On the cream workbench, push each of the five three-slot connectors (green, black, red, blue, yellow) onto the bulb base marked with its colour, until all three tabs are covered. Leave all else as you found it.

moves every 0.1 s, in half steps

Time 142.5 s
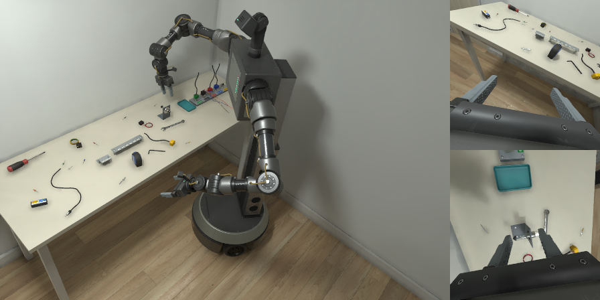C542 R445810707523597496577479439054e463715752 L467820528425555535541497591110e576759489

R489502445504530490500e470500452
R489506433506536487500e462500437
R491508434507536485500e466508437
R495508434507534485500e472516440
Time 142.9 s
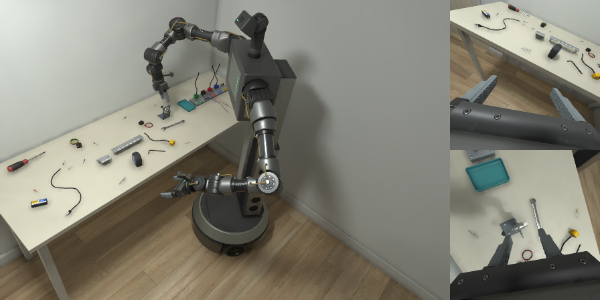C542 R443812693532595494556476421054e456716740 L467820528425555535541497591110e576759489

R497508437505534485500
R500510437505536483500
R502512438507534483500e479518442
R503514436507532483500e484512440
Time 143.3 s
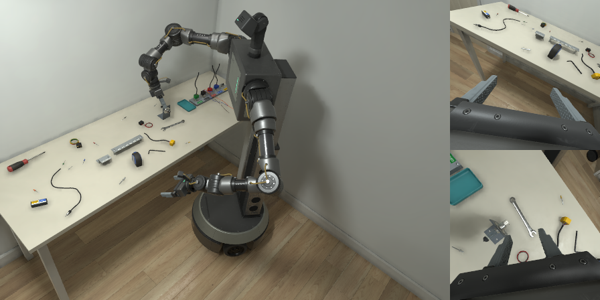C542 R443814680541590489531474408054e451720728 L467820528425555535541497591110e576759489

R505516434507532481500e486520439
R509518437508532479500
R511518437510532479500
R512520439510532479500
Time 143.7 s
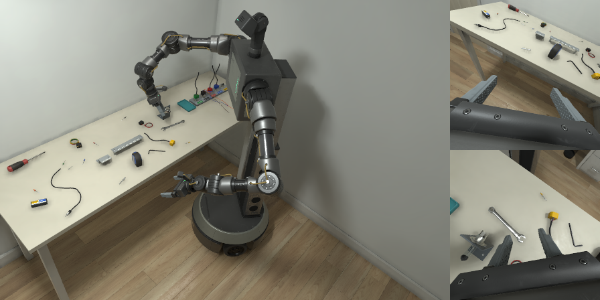C542 R444818666551584483505478403054e449726715 L467820528425555535540497591110e576759489

R515522436508532479500
R519524436508530477500
R521526437510528477500
R523528437510528475500
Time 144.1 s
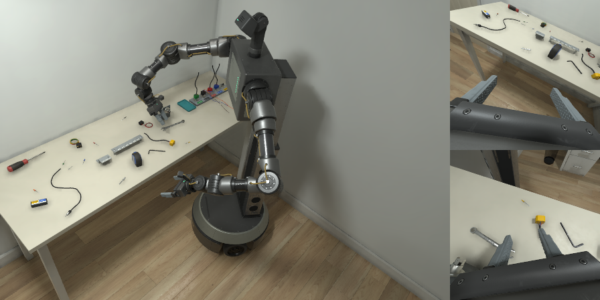C542 R448823652561576477480486403054e449735702 L467820528425555535541497591110e576759489

R525530437510526475500
R529534438510526475500e519544422
R530534442508522477500e523540427
R528536456505516483500e524540439
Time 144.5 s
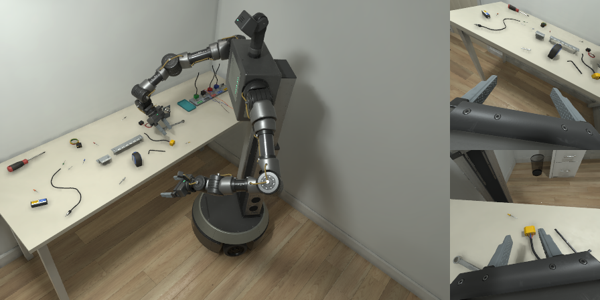C542 R454830640569566470462498408054e453744685 L467820528425555535541497591110e576759489

R521532471504510490500
R515526486
R509518495
hold
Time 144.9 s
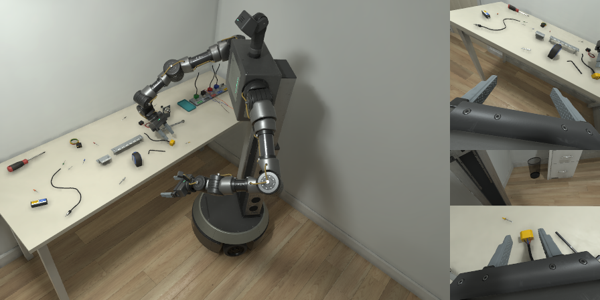C542 R457835637570564469459500409054e456750679 L467820528425555535541497591110e576759489

hold
R498500500500500500500
hold
R500500500
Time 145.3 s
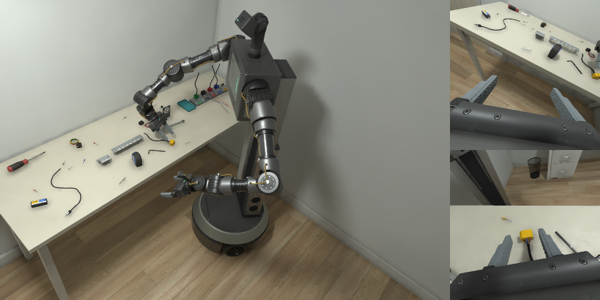C542 R457835637570564469459500409054e456750678 L467820528425555535541497591110e576759489

hold
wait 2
R504510501
R509522497
R515538494
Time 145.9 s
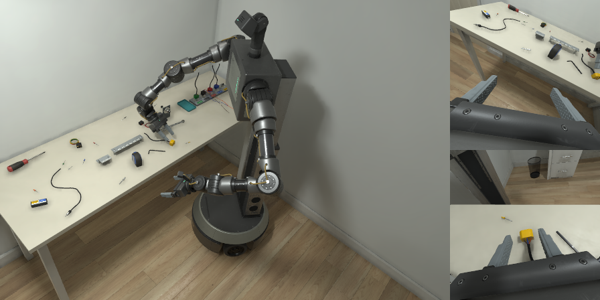C542 R457837637570564469459500409054e457751678 L467820528425555535541497591110e576759489

R517546493
R515540494
R511528496
R506516499
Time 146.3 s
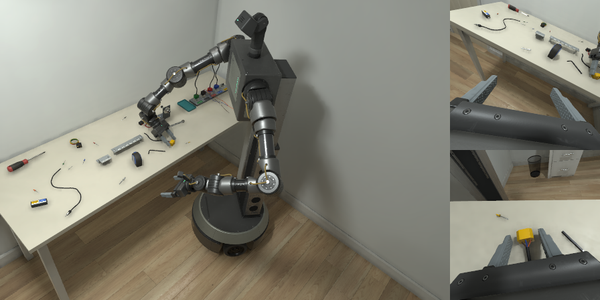C542 R460845635570564469459500409054e461757674 L467820528425555535541497591110e576759489

hold
hold
R498500500500500500460
R498500500500500500460
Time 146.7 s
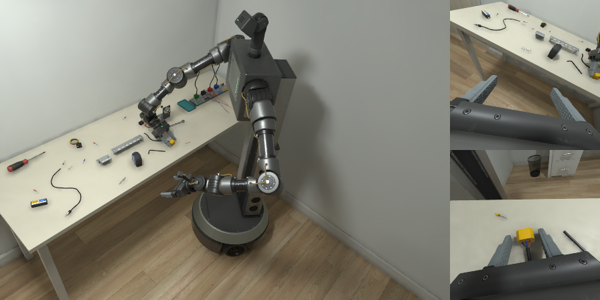C542 R461846635570564469459500409054e461758674 L467820528425555535541497591110e576759489

R500498498500500500460
R500498500500500500460
R500500500500500500490
R500500500500500500490
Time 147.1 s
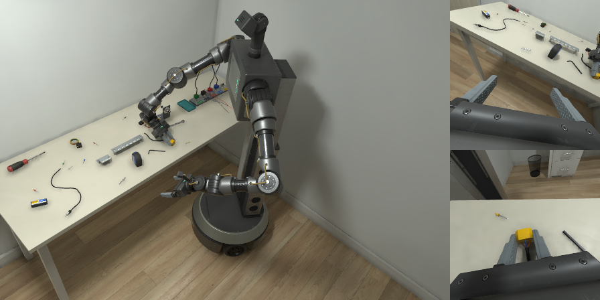C542 R461846635570564469459500409031e461757673 L467820528425555535541497591110e576759489

R502500500500500500490
hold
hold
hold
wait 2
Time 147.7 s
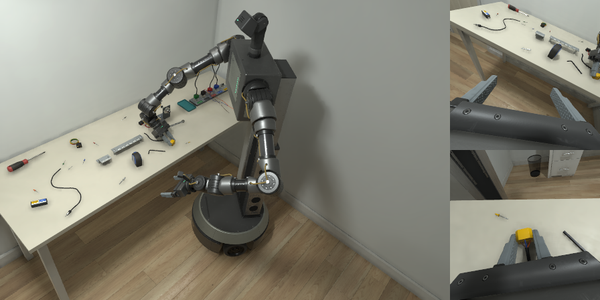C542 R461846635570564469459500409031e461757673 L467820528425555535541497591110e576759489

R500488500
R500472500
R500448502
R496432510500498502500e464460571
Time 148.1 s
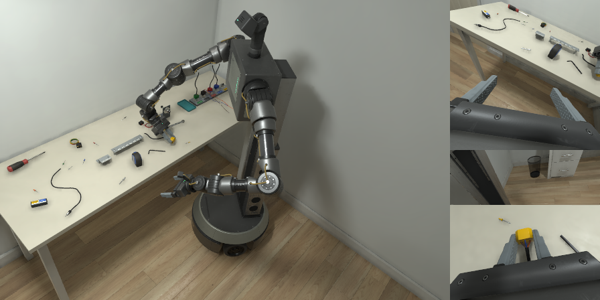C542 R461839635569565469459500409031e458754678 L467820528425555536541497591110e576759489

R484428532500490512500e457446596
R476440557499482520500e465442598
R471450574498478526500e473444597
R474458583497476528500e480448594
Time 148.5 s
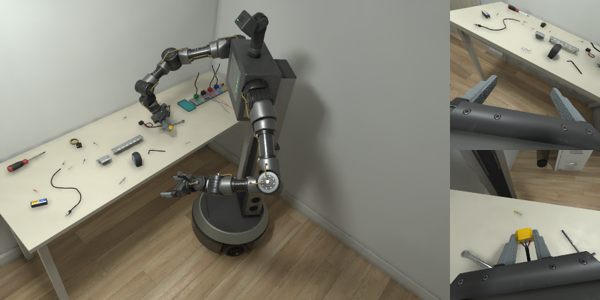C542 R456827647562575477472493404031e451743699 L467820528425555536541497591110e576759489

R479464586495474528500e489450591
R483466588495472528500
R487466591495472528500
R489468589496472526500e504444582
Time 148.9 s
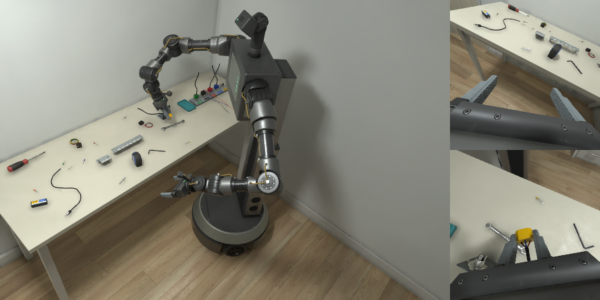C542 R452819666548586485494486401031e450732719 L467820528425555536541497591110e576759489

R493468592496472524500e511436581
R496468595496470524500e515440580
R502468596496470522500
R504468596496470522500
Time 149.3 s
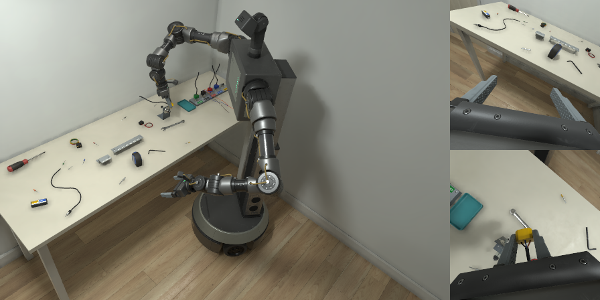C542 R452813686535593492518485403031e454720736 L467820528425555536541497591110e576759489

R506468598496468522500
R510470599496468522500
R516470600497468520500
R518470598497468520500e566470588
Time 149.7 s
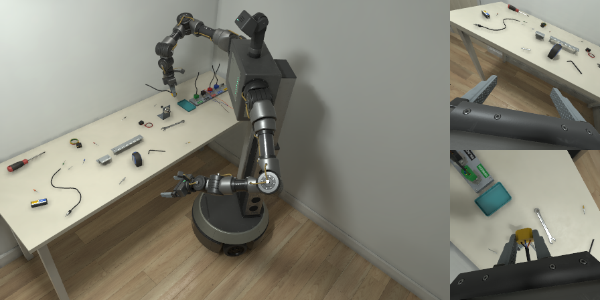C542 R455806708521598496543487411031e465713756 L467820528425555536541497591110e576759489

R520470599495466517500e574470588
R524472599495466517500
R526472600495464515500
R532474601497464516500
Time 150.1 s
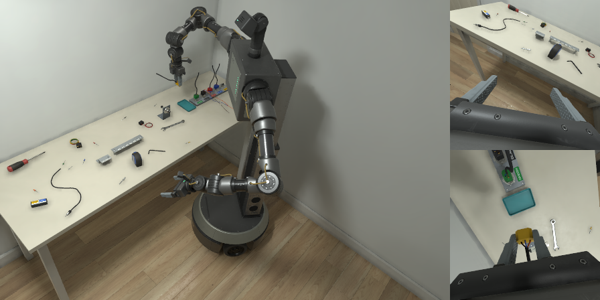C542 R460800729510599496566490425031e484709774 L467820528425555536541497591110e576759489

R534476597498466514500
R535478595496466513500
R539478596496464511500
R540482588496464511500
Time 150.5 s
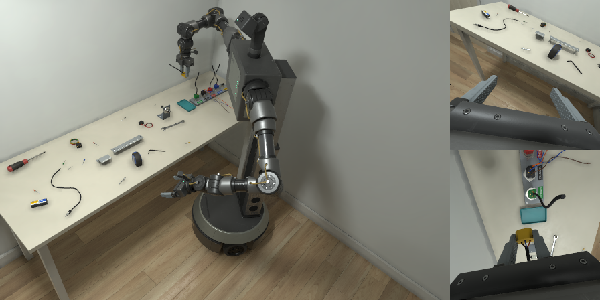C542 R468795749501600494583495445031e509712788 L467820528425555536541497591110e576759489

R527488555499478506500
R509496520500492502500
hold
R496500497
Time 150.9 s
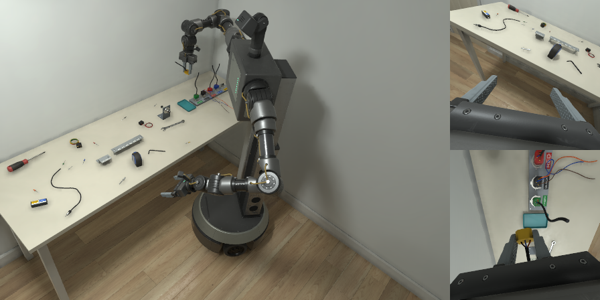C542 R470794753500600493587497451031e519714791 L467820528425555535541497591110e576759489

hold
R509498516500494502500
R526492549497480506500
R544488576495468507500e595510516 Le502500500
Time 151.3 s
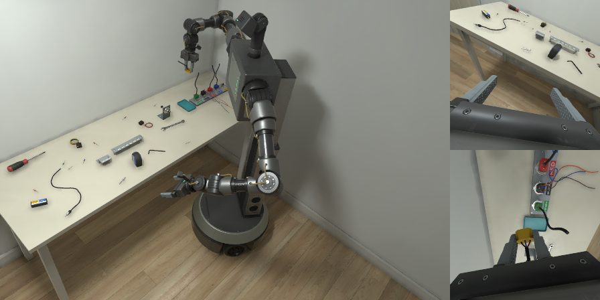C542 R474793760498600492591498459031e524715792 L467820528425555536541497591110e576759489

R552488586493464507500e603498513
R559490585493462505500e592484507
R556494578493462505500e577472501 Le500498500
R554498574493462503500e561458498
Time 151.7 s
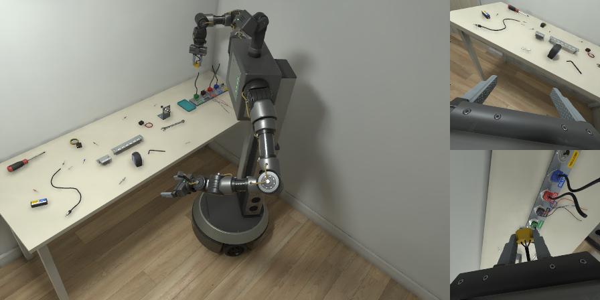C542 R486792777498599485599500486031e544713794 L467820528425555535541497591110e576759489

R557500571492462501500e543452495
R560502565490462500500e533446495
R563508561490464500500e517446493
R563512557488464498500e501450494
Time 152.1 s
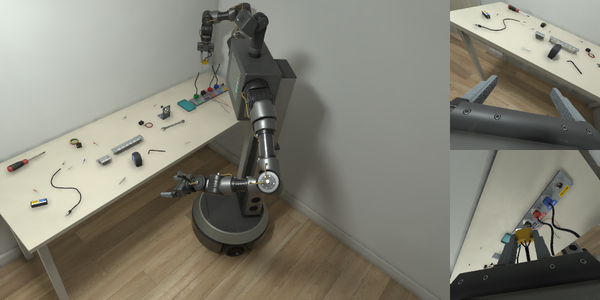C542 R499793791503597478599500513031e551701793 L467820528425555536541497591110e576759489

R562516551487464496500e484472497
R559518545487464494500
R561528537487464492500
R561532533485464491500
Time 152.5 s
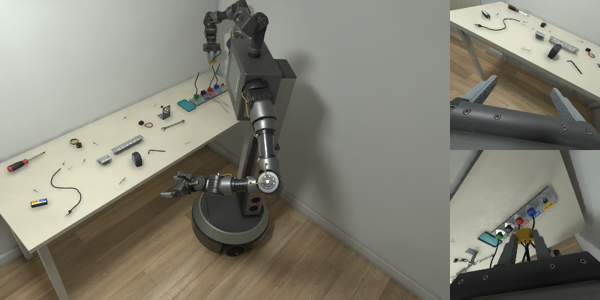C542 R512798800514594470592499539031e547698792 L467820528425555535541497591110e576759489

R560536526484466489500
R557540520482468489500
R557548514482468487500
R554556507482470485500
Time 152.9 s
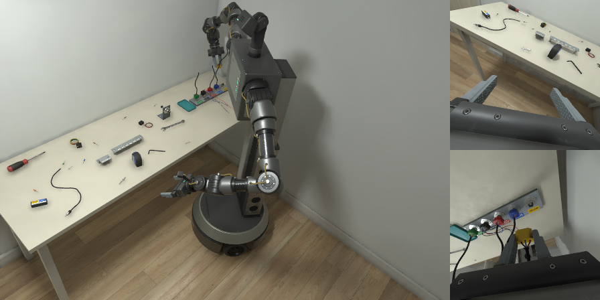C542 R525807804530588462580498559031e536703793 L467820528425555535541497591110e576759489

R551568500481472483500
R545578497481474483500
R536586494484478485500
R523582494490484488500
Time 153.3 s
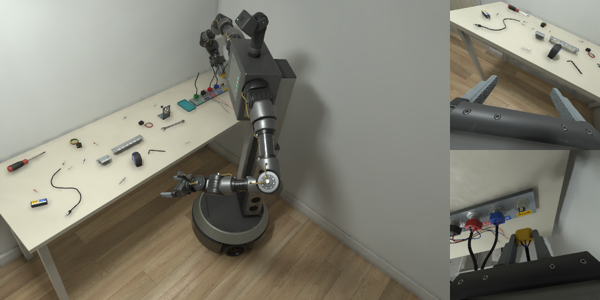C542 R533824803546578457569499573031e521721791 L467820528425555535541497591110e576759489

R513568494
R507548497498496498500
R502528500
R500516500
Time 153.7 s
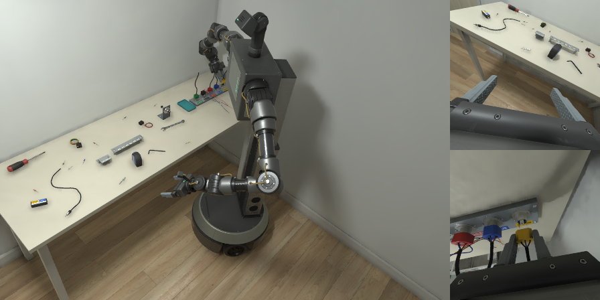C542 R535833802549576457567499574031e515734787 L467820528425555535541497591110e576759489

hold
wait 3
R500500500
hold
hold
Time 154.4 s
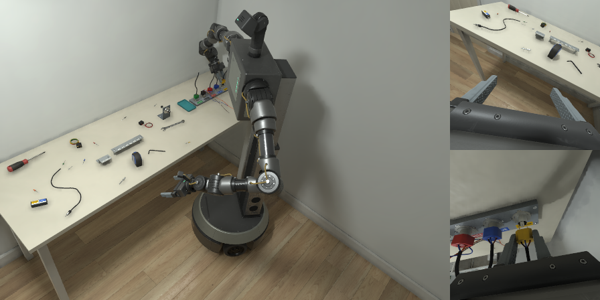C542 R534834802549576457567499574031e515735787 L467820528425555535541497591110e576759489

R500502500
R500504500498500502500
R500506498
R500506500
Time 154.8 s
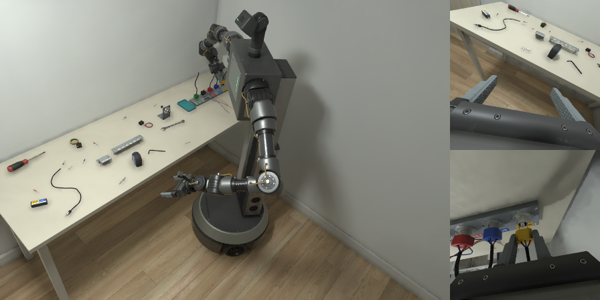C542 R534835802548576457567500574031e514736787 L467820528425555535541497591110e576759489

R500506500
R500506500
R500506500
R500506500
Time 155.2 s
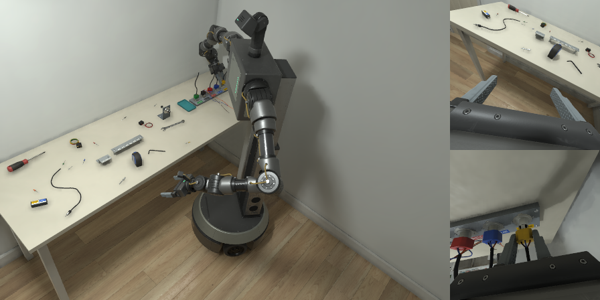C542 R534836802548576457567500574031e514737786 L467820528425555535541497591110e576759489

R500508500
R500508498
hold
hold
